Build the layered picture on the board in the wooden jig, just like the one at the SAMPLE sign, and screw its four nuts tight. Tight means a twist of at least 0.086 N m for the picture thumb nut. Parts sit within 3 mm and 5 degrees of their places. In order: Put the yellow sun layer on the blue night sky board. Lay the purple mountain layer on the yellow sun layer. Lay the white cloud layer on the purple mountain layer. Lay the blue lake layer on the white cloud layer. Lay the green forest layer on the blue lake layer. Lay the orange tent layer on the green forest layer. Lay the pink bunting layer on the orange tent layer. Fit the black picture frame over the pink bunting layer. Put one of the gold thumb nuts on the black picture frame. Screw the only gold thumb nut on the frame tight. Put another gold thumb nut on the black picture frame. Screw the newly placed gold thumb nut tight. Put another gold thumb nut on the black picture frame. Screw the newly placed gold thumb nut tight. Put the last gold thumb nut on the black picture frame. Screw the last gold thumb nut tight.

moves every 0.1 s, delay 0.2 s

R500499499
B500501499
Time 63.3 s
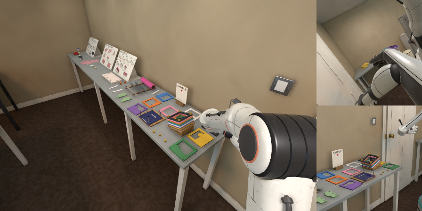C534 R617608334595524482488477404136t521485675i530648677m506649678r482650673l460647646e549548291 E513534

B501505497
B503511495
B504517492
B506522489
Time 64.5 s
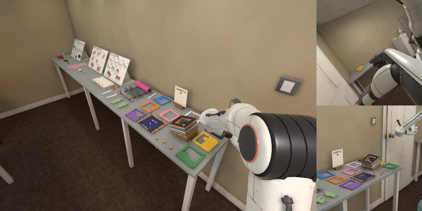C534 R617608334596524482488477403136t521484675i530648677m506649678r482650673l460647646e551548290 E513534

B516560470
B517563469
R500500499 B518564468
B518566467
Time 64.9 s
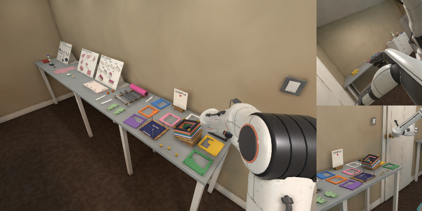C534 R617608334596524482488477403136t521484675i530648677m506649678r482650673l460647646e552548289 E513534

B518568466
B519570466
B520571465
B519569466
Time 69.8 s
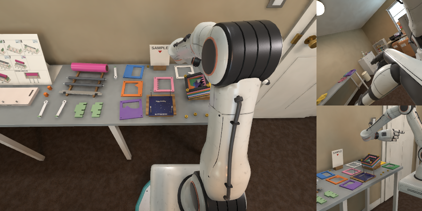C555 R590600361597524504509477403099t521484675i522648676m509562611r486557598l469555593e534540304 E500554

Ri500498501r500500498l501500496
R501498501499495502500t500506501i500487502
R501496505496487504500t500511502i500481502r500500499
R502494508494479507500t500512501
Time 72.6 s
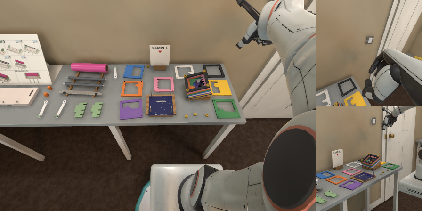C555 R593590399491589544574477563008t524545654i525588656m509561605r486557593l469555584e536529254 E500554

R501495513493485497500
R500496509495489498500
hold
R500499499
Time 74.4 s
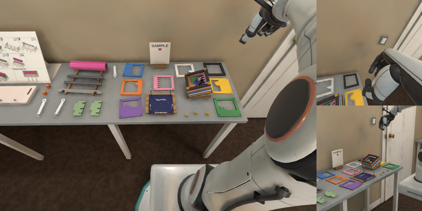C555 R593590404486593533560482578009t524545654i525589656m509562605r486557594l469555584e540528262 E500554

R500522500e500521500
R499520499e500521500
R499520499e500521500
R500519499e500520500
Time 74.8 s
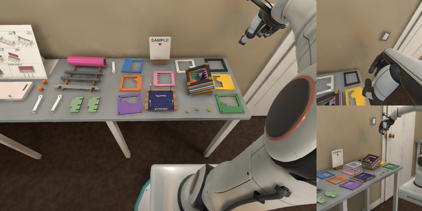C555 R593591404486593533560482578009t524545654i525589656m509562605r486557594l469555584e540528262 E500554

R500520499e500520500
R500519499e500520500
R500519500e500520500
R500518500e500520500
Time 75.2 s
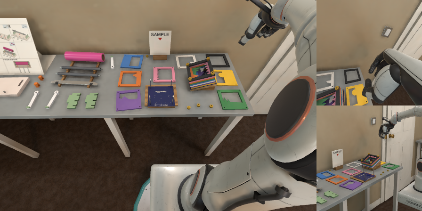C555 R593591404486593533560482578009t524545654i525589656m509562605r486557594l469555584e540529262 E500554

R500519499e500521500
R500520499e500521500
R500520499e500521500
R500521499e500521500
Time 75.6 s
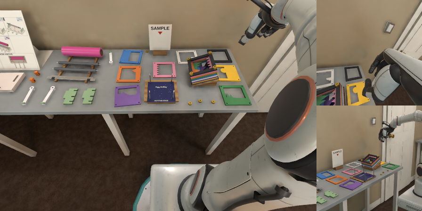C555 R593591404486593533560482578009t524545654i525589656m509562605r486557594l469555584e540529262 E500554

R500520499e500521500
R500519500e500521500
R500515500e500521500
R500510499e500516500
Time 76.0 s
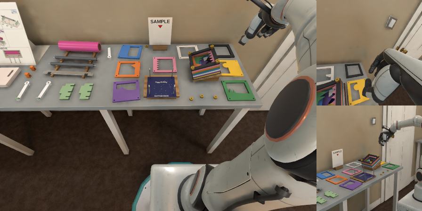C555 R593591404486593533560482578009t524545654i525589656m509562605r486557594l469555584e540528262 E500554

R500504499e500508500
hold
hold
hold
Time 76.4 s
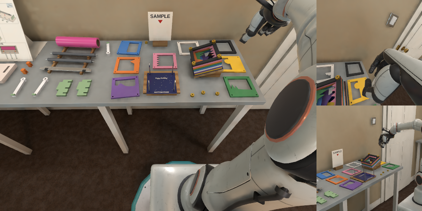C555 R593589404486593533560482578009t524545654i525589656m509562605r486557594l469555584e540529262 E500554

hold
R500505506498496499500
R500512513496492497500
R500521521493487496500
R499525527492483495500
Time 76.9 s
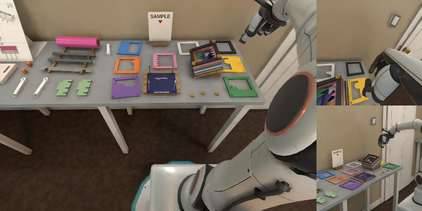C555 R593592406486595529555483582009t524545654i525589656m509562605r486557594l469555584e542529266 E500554

R499529532491481494500
R499530533491480493500
R499530532492481492500
R498531531493481492500
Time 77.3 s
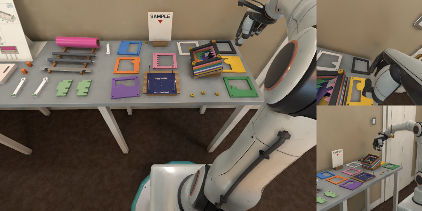C555 R593606420491599509525494597009t524545654i525589656m509562605r486557594l469555584e551533286 E500554

R498533526495484493500
R499532518497489494500
R499525509500494497500
R500517503501498499500
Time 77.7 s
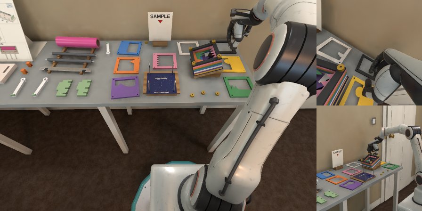C555 R593620430500600499503501600009t524545654i525589656m509562605r486557594l469555584e557542302 E500554

R501508499
R500502499
hold
hold
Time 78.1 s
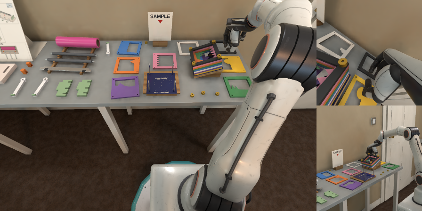C555 R593624430500600500502500600009t524545654i525589656m509562605r486557594l469555584e557542304 E500554

hold
hold
R499499499
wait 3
R499508499
R499519498
R498526498
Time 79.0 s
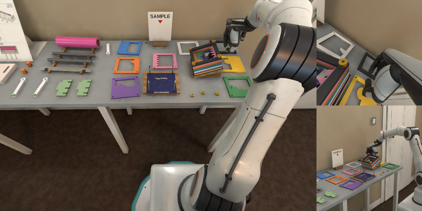C555 R593624430500600500502500600009t524545654i525589656m509562605r486557594l469555584e557542304 E500554

R499525498
R499518498
R500510499
R500506499
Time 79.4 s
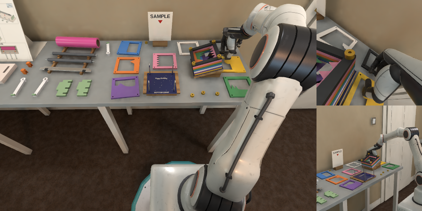C555 R592635430500600499502501600009t524545654i525589656m509562605r486557594l469555584e558543305 E500554

R500506499
hold
R500505499t500499502i499500500
hold
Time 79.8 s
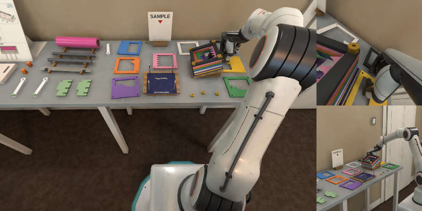C555 R592637430500600500503500600008t525546653i525588656m509562605r486557594l469555584e558544306 E500554

hold
R500496499
R500488499t500498503
R500481499t500499501
R500479499
R500487499t500501499
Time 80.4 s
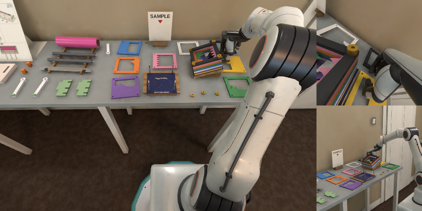C555 R592634430500600500502500600010t524544656i525589656m509562605r486557594l469555584e558543304 E500554

hold
hold
hold
R497504499
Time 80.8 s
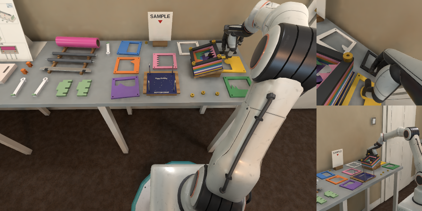C555 R592630430500600500502500600009t524545655i525589656m509562605r486557594l469555584e557543304 E500554

R494510498
R495514498
R498514499
R500510500501500500500
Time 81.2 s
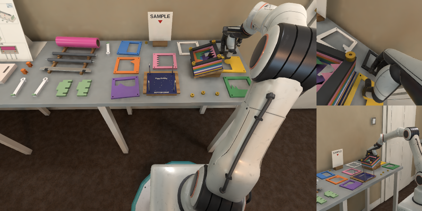C555 R591633430500600500502500600009t524545655i525589656m509562605r486557594l469555584e557543304 E500554

R500506499
R500504498
R500504499
hold
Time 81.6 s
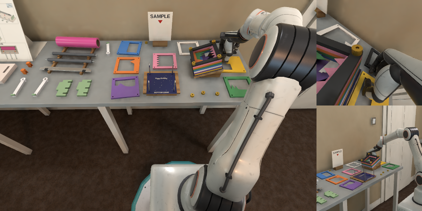C555 R591637430500600501502499600009t524545655i525589656m509562605r486557594l469555584e557543305 E500554

Ri500500501
hold
hold
R499504498
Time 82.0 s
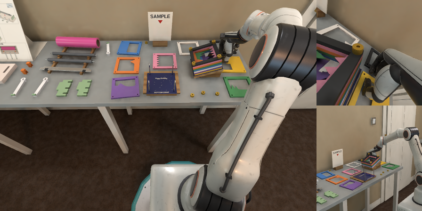C555 R591637430500600502503498600008t525545655i525588656m509561605r486557594l469555584e557543305 E500554

Rt500503500i500498501
Rt500505500i500496501
Ri500496501
Rt500504500i501496501
R500504499i501495500
Rt500499499i500500499
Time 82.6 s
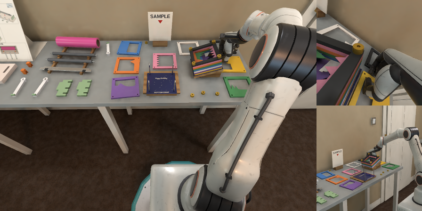C555 R591637430500600502503498600002t525550655i525584657m509561605r486557594l469555584e557543305 E500554

Rt500502498i500497498m500500499r500500498l501500499
Rm500500497r500500496l501501497
R500503498t500503499m500500496
R500498498m500500496r500501497l500501497
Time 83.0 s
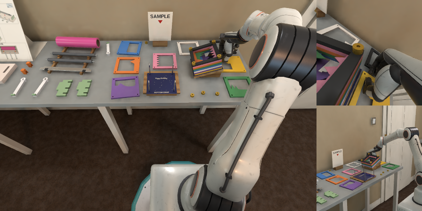C555 R591638430500600502502498600001t524550654i526582656m509561604r486557592l470556583e557543305 E500554

R500491497r500501497
R500479498t500503499
R499467498t501504498i501496499m500500498l501500499
R499458493499497500500t501505498m500501498r500501498l501500499
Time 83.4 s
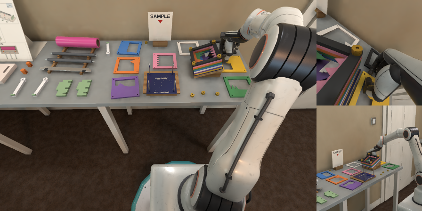C555 R591631429500600501502499600000t524550654i526582656m509562600r486558588l470557580e557542304 E500554

R499451488499494500500t501506498i501495499m500501498l500500498
R499449486500493500500i501494498m500500498r500501498l500501498
R498453486500493500500t501508497i501493497m500500498r499501498
R498462488499494501500t501509496m500500497r499501498l501501498
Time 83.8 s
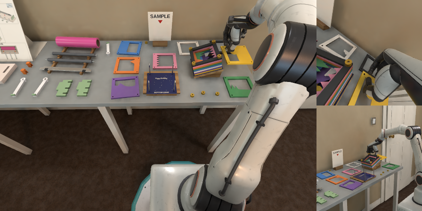C555 R590614425500600501496499600000t525550655i526581657m509562597r486559586l469557578e555539298 E500554

R499474492499495501500i501492496r500500498
R500487496
Rt501511495i501491496m500501498r500501498l500500499
hold
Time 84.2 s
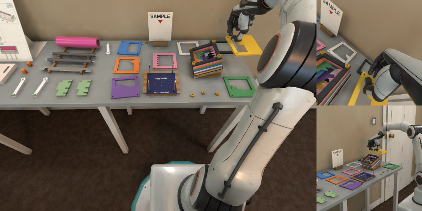C555 R590602422500600501489499599000t525550655i526581657m509562594r486559584l470558576e555538296 E500554

Rt502512494i502490495m500501498r499501498l500501498
B500499500
Rt502513494i502488494m500500498r500501498l500501498 B504493500
B510481500
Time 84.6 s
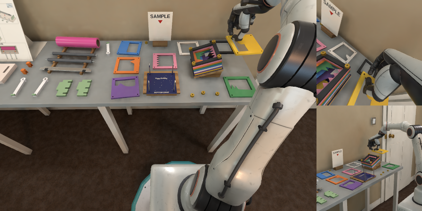C555 R590602422500600500489500599001t525550655i526581657m509564592r485560582l469559574e555538296 E500554

B517468499
R502500499m500500498r500501498l501500499 B522457499
B525452499
B525451500
